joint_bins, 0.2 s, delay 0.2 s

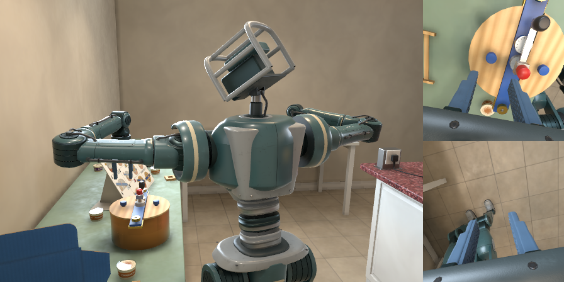R joints 95 83 -85 121 -83 99 54, 348 -365 250, 0 0 -100, -27 -96 0, 43. L joints 108 81 -98 119 97 -97 22, 359 366 250, -1 0 -100, -26 -96 1, 44. Torso joints 488. Base. Camera -889 504 654, 91 -36 -22, -36 -93 1

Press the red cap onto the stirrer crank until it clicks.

128 128 128 128 128 128 128 99 127 130 131 112 125 125 110 102 128 128 128 128
